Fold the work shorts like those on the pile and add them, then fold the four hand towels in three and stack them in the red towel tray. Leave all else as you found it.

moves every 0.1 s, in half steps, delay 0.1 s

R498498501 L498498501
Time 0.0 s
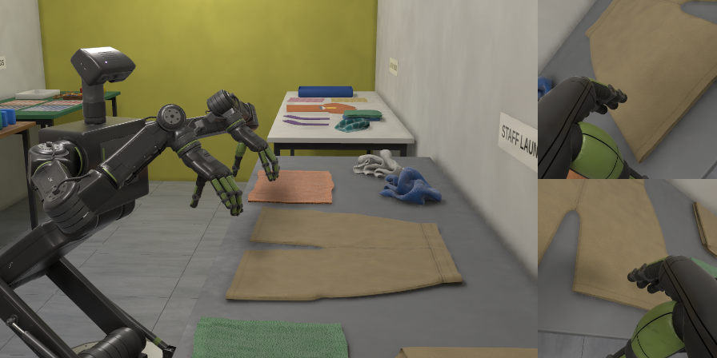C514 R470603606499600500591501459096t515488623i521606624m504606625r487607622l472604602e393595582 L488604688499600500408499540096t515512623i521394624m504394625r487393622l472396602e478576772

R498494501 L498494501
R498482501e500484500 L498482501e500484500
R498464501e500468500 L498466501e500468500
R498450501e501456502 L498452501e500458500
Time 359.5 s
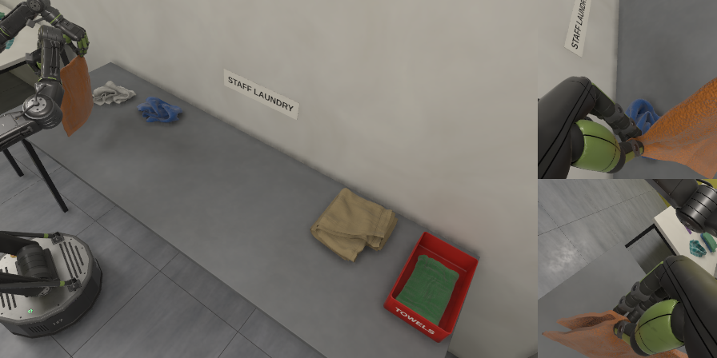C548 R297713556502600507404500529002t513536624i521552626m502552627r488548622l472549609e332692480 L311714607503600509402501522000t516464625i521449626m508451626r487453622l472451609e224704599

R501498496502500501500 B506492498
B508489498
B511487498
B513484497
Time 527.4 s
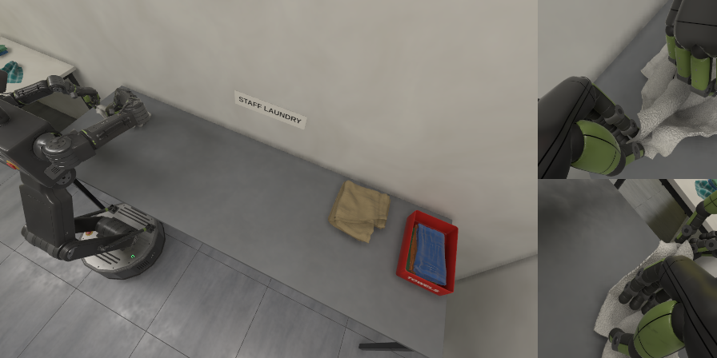C557 R300782524501600503402501520032t515525624i521571626m504572625r487572622l472574609e364709463 L269770541500600500436500423001t516467625i522450625m503451626r487453621l473451610e182739500

R485542517503496499500
R494534508
R499526502
R502514501502500501500
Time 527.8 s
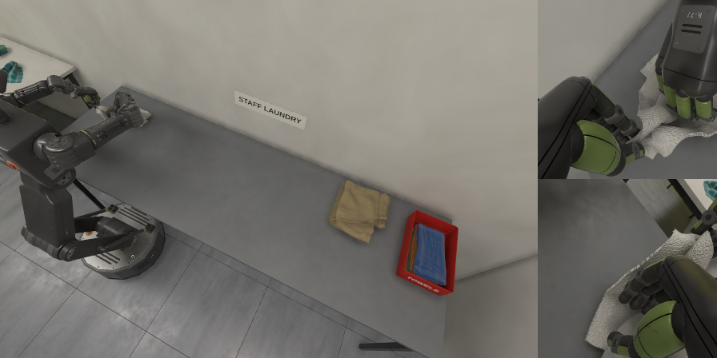C557 R295793529501600504401501517034t515523625i521571626m504572625r487572622l472574609e355718466 L269770541500600500436500423001t516467625i522450625m503451626r487453621l473451610e182739500

hold
hold
hold
R500506496
R498516495
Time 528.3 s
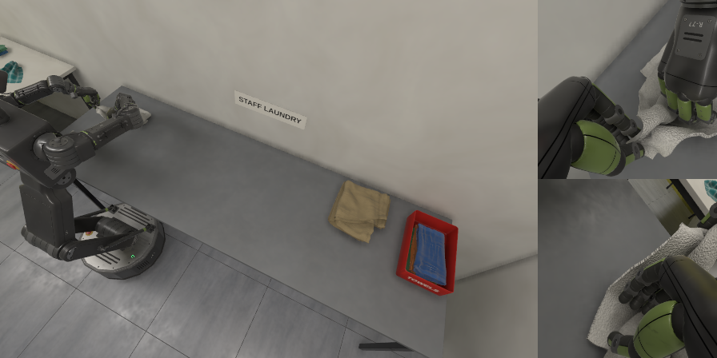C557 R295795529501600505401500517034t515523625i521571626m504572625r487572622l472574609e354719466 L269770541500600500436500423001t516467625i522450625m503451626r487453621l473451610e182739500

R498522495
R497520496502500501500
R499510497
hold
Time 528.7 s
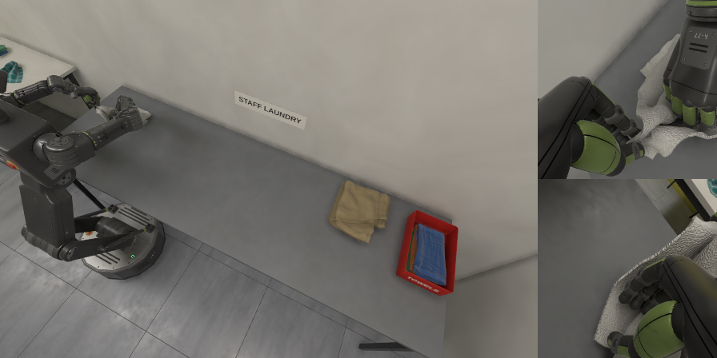C557 R294799529501600505401500516034t515523625i521571626m504572625r487572622l472574609e353722465 L269771541500600500436500423001t516467625i522450625m503451626r487453621l473451610e182739500

hold
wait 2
R501500498
R501502498
R500504496
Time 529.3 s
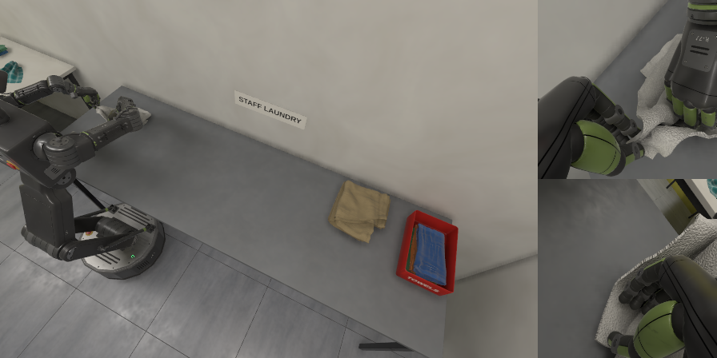C557 R294800529501600505401500517034t515523625i521571626m504572625r487572622l472574609e353723465 L269770541500600500436500423001t516467625i522450625m503451626r487453621l473451610e182739500

R500504496
R501504498
R501502498
R501504498t500499500
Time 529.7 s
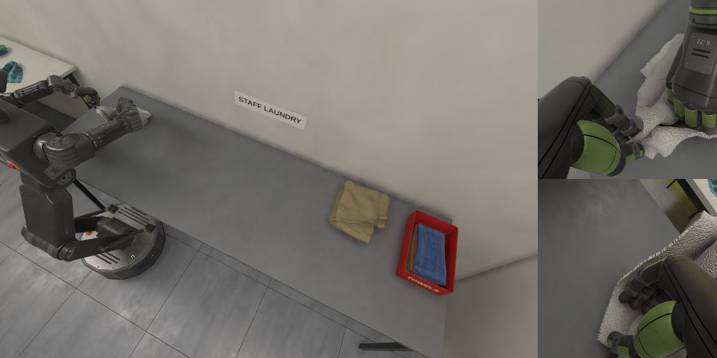C557 R294801529501600506401500516034t515523625i521571626m504572625r487572622l472574609e352724465 L269770541500600500436500423001t516467625i522450625m503451626r487453621l473451610e182739500

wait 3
Ri500501500
hold
Rr501500499l501500500
hold
hold
Rt500499500
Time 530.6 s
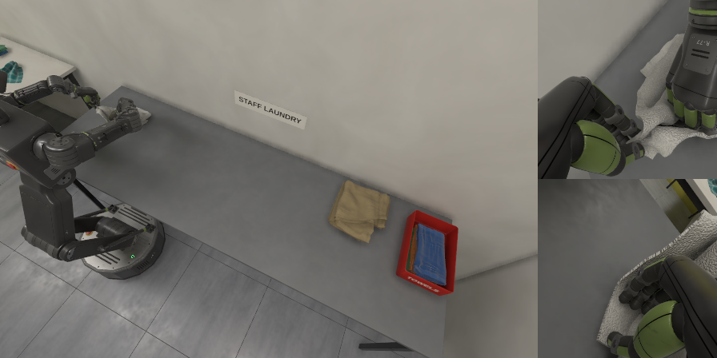C557 R294801529500600506401500517034t515522624i521571625m504572625r488572621l473574609e352724465 L269770541500600500436500423001t516467625i522450625m503451626r487453621l473451610e182739500

R502502496503500499500
R500504496507500499500i500501500r499500501
R501504494510500498500l499500500
R503504495512500499500
R502506496510500498500
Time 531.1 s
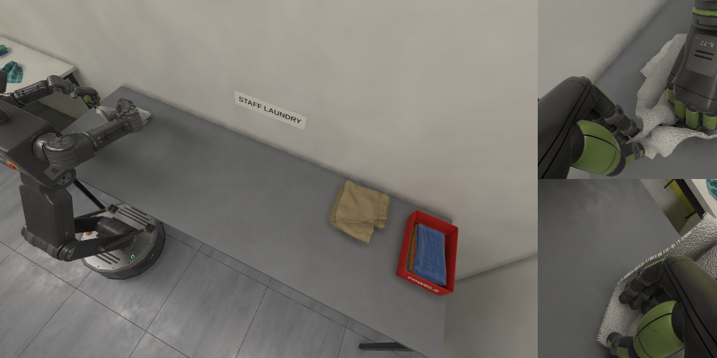C557 R294801529501599511401499517034t515522624i521571625m504572625r487572622l473574609e355723464 L269770541500600500436500423001t516467625i522450625m503451626r487453621l473451610e182739500

hold
R502504496
Ri500502500
hold
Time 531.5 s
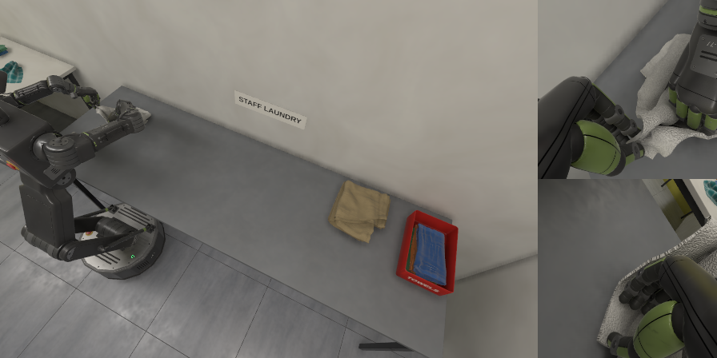C557 R294801529502599514401499517035t515522624i521571625m504572625r487572622l472574609e355723464 L269771541500600500436500423001t516467625i522450625m503451626r487453621l473451610e182739500

hold
Rt500504500i500497500m500496500r500494500l500495500
R502504496499500497500
Rt500505500m500496500r500494500l500495500
R502506496499500497500t500504500i500497500m500496500r500494500l500495500
Rt500504500i500497500m500496500r500494500l500495500
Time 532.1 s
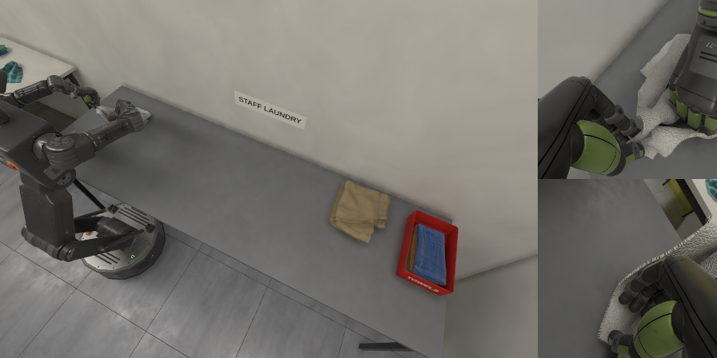C557 R294801529503599514401500517028t515525624i521569625m504568625r487566622l472569609e355722465 L269770541500600500436500423001t516467625i522450625m503451626r487453621l473451610e182739500

Rt500504500m500496500r500494500l500494500
Rt500505500i500497500m500496500r500494500l500494500
Rt500505500m500496500r500494500l501494500
Rt501505500i500497500m500496500r500494499l501494500
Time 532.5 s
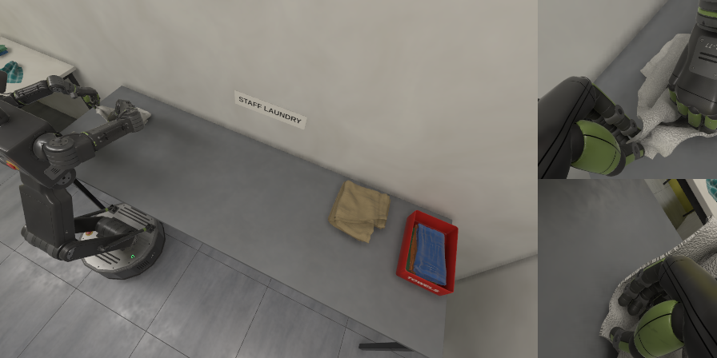C557 R294801529503599514401501517021t514529624i521567625m504563625r487560622l472563609e355722465 L269770541500600500436500423001t516467625i522450625m503451626r487453621l473451610e182739500

Rt501505500i500502501m500496500r500493499l500494500
Rt501505500m500496500r500494500l500495500
Rt500505500m500496500r500495500l500494500
Rt500505500m500495500r501495500l500494500
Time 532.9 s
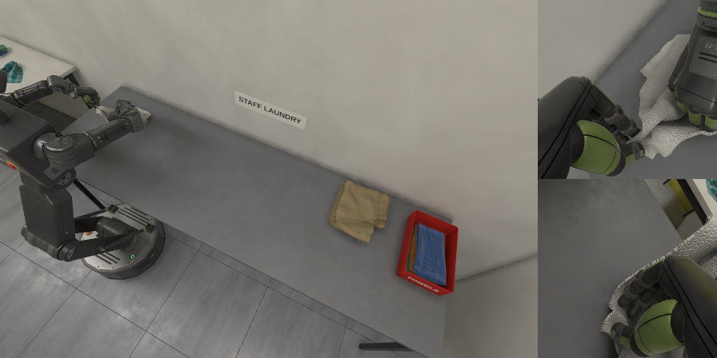C557 R294801529503599514401501517012t515534625i521566625m504558625r487552622l472555609e355722465 L269770541500600500436500423001t516467625i522450625m503451626r487453621l473451610e182739500

Rt500506500m500495500
Rt501506500m500495500
Rt501507500m500495500
R502506496t501508499m500494499
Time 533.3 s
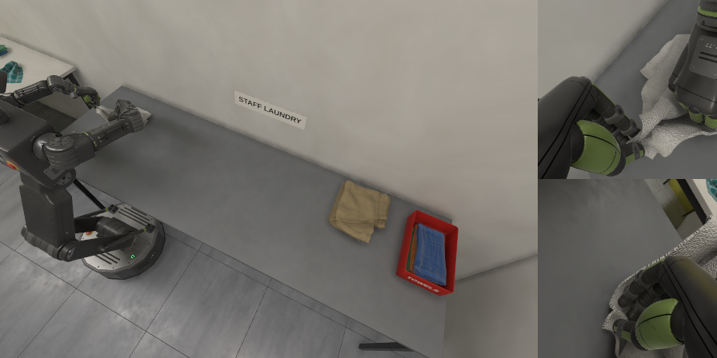C557 R294801529503599514401501517007t514538625i521566625m504554626r488548622l472549609e355722465 L269770541500600500436500423001t516467625i522450625m503451626r487453621l473451610e182739500

Rt501503499m500495499
R502506496t502517494i500493499m501494497r500505500l500506500
Rt504529487i500487496m501491495l500505500
Rt505536482i500483495m501489494
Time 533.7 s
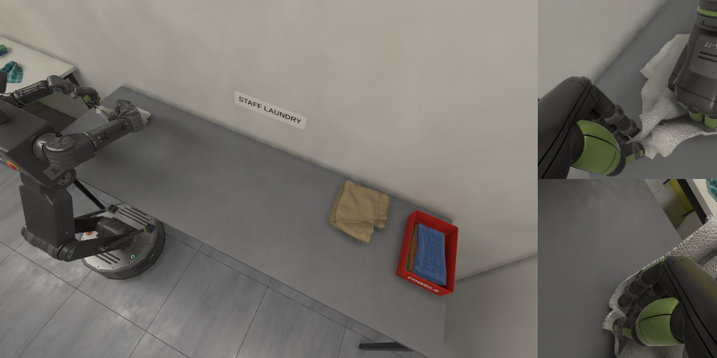C557 R294801529503599514401501517005t514539625i521566625m504553627r488548622l472550609e355722465 L269770541500600500436500423001t516467625i522450625m503451626r487453621l473451610e182739500

R501504494
hold
hold
R501494494 L499496497
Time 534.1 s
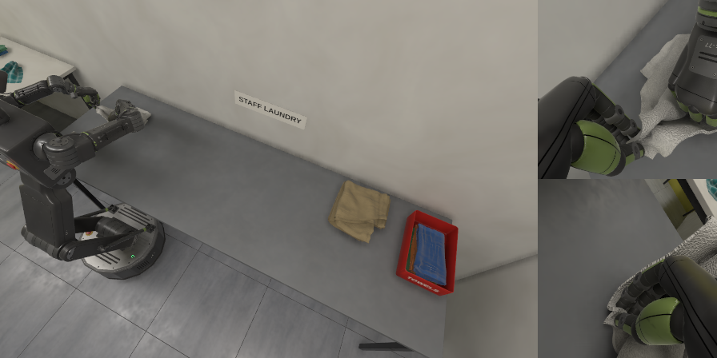C557 R294801529503599514401501517000t515544624i521560624m504555627r488553622l472554609e355722465 L269770541500600500436500423001t516467625i522450625m503451626r487453621l473451610e182739500

R502482492 L499492497
R504472493 L499490497
R505466494i499488495 L499488497
R504462493 L499488497
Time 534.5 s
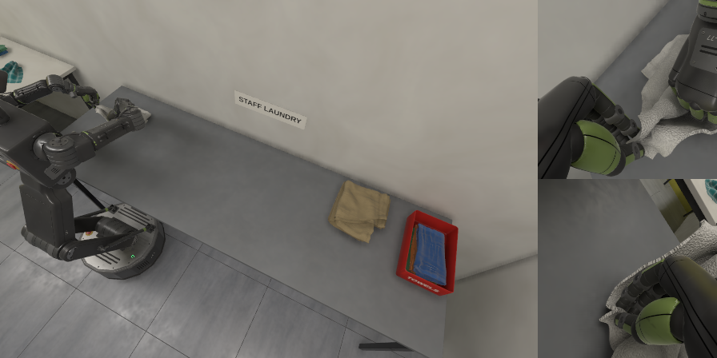C557 R295796529504599514401501517000t516545624i522560624m504555627r488553622l472554609e358719464 L268769541500600500436500423001t516467625i522450625m503451626r487453621l473451610e181739500

R505460491 L498486499
R507454490497502501500 L498484499502502501500
R508450488495506502500e517462497 L498482499
R513444484495508502500e523454494 L498480499500504500500
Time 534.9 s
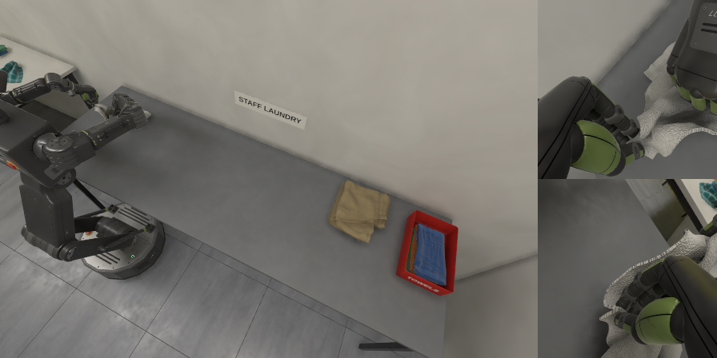C557 R296787527503599512402501519000t516545624i522560624m504555627r488553622l472554609e362712464 L268766541500600500436500423001t516467625i522450625m503451626r487453621l473451610e181738501

R517440479495510502500e528454489 L497476501500504500500
R522434475492512503500e534456481 L496472503500504500500
R525428472491512504500e533452479 L497468505502506501500e499482511
R524424470489512504500 L498466504500506500500
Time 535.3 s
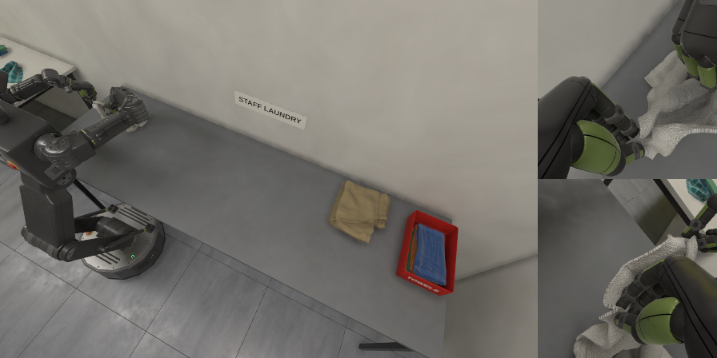C557 R300773522502600506404500527000t516545624i522560624m504555627r488553622l472554609e369701460 L267761542500600500433500426001t516467625i522450625m503451626r487453621l473451610e181735503

R520418470490514502500 L498458504500506500500
R507418468492516503500 L497458501500508500500
R497412470491518504500e515438479 L498450499502510501500
R485412468491520504500e508432479 L496442494502512501500
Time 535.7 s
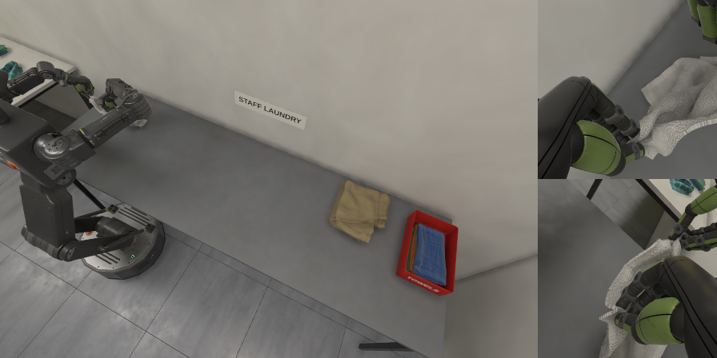C557 R302755516500600500408500539000t515545624i522560624m504555627r488553622l472554609e374688455 L267752543500600501429500430001t516467625i522450626m503451626r487453621l473451610e181731505

R478410464494520504500e501430480 L496436491500516500500
R473408460494520504500e498428477 L494430490500516500500
R471410456494522504500 L495428488500516500500
R467414454494520504500 L496426487500516500500
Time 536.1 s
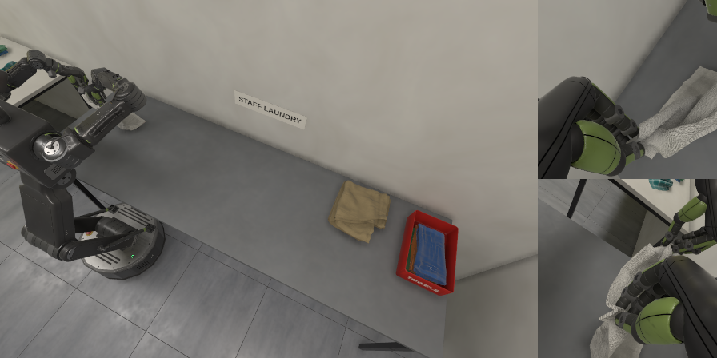C557 R296735508497600495415500553000t515545624i522560624m504555627r488553622l472554609e374672449 L265737542500600501421501439001t516467625i522450626m503451626r487453621l473451610e182725508

R466418452494520504500 L496426487499516502500
R468422452495520502500e482430469 L495430484499514502500
R471426456495520502500e479432467 L495434484500514500500
R472432457494520504500e481442466 L494438481500516500500
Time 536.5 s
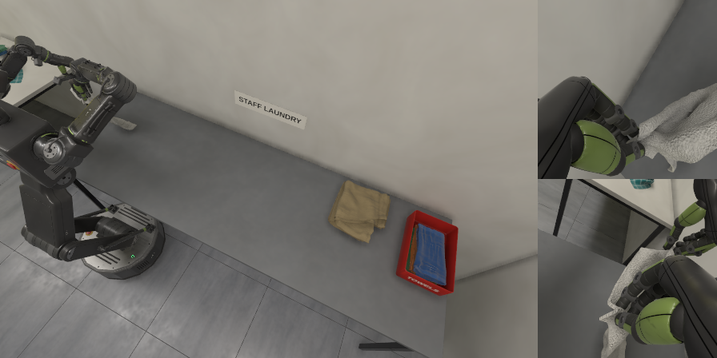C557 R289718498494600492424501565000t515545624i522560624m504555627r488553622l472554609e371657442 L264722539500600501415500448001t516467625i522450626m503451626r487453621l473451610e185719512

R474438458495522506500 L496444478500516500500
R475444461495522506500 L499450475500516500500
R479450462496520504500 L502452474500516500500
R481458466496518504500 L502458474500512500500
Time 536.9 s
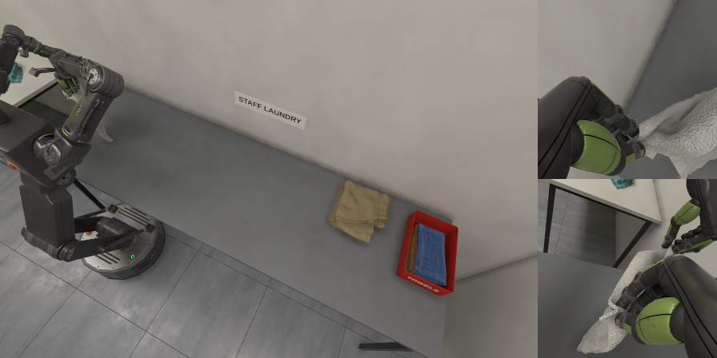C557 R283706490489599490436500576000t515545624i522560624m504555627r488553622l472554609e367646434 L263711535500600501409500459001t517467625i522450626m503451626r487453621l473451610e188714515

R482460469497518505500 L501462476500512500500e505472507
R483466471498514504500 L501466476500510500500e498468504
R485470472498512504500 L500470478500508500500e496474503
R486474475496512503500 L501474480500508500500e503476504
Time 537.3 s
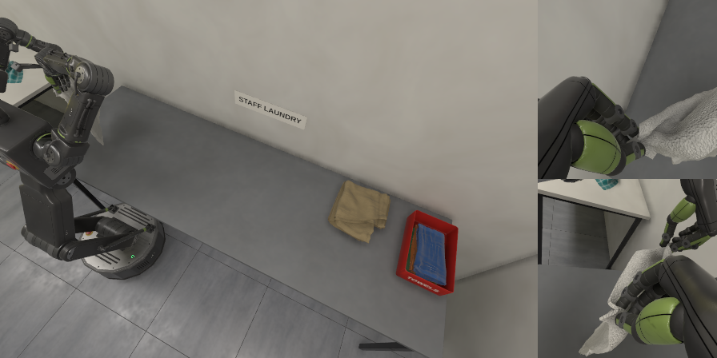C557 R280699485485598490444500583000t515546624i522560624m504555627r488553622l472554609e365641429 L263705531500600501406500465001t517467625i522450626m503451626r487453621l473451610e188710516

R488476478497510501500 L501476480500508500500e499478502
R490476479499508502500 L503476481500508500500e499480502
R492482480499508502500 L501482485e497486501
R496488487e491488487 L501486489500502500500e500490500
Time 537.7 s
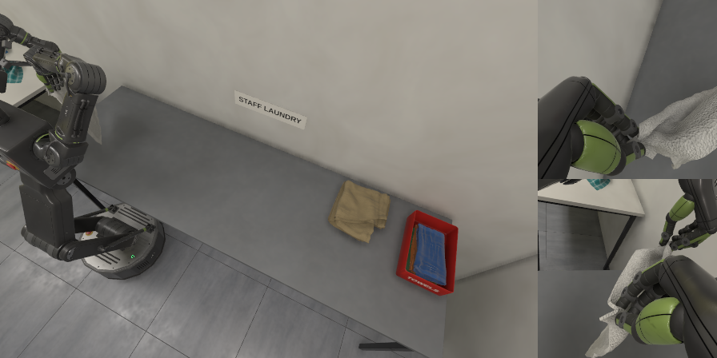C557 R277694481483598490451501587000t515546624i522560624m504555627r488553622l472554609e361636423 L263700527500600501404500470001t517466625i522450626m503452626r487453621l473451610e188704516

L501494494500502500500
hold
hold
hold
